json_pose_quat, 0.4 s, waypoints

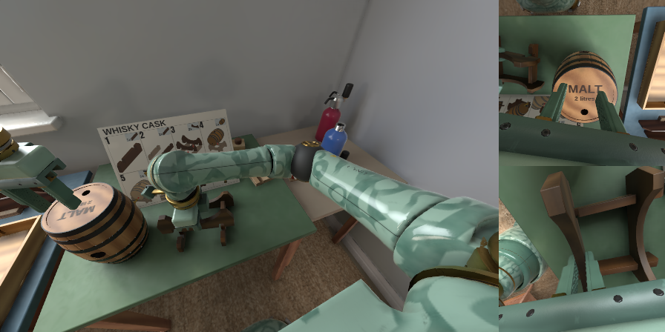R 428 14 874, 0 0 -100, 96 -27 0, 12. L 477 238 1039, 0 1 -100, 29 96 1, 45. Base. Head -23 44. Camera 168 -32 1314, 66 -28 -70, -39 -92 0
{"right": {"position": [0.428, 0.014, 0.874], "rotation": [0.001, -0.797, -0.604, -0.001], "gripper": 0.012}, "left": {"position": [0.477, 0.238, 1.039], "rotation": [0.001, 0.144, 0.990, 0.003], "gripper": 0.045}, "base": [0.000, 0.000, 0.000], "head": [-0.405, 0.771]}

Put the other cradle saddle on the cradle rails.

{"right": {"position": [0.430, 0.012, 0.853], "rotation": [-0.001, -0.795, -0.607, 0.003], "gripper": 0.000}}
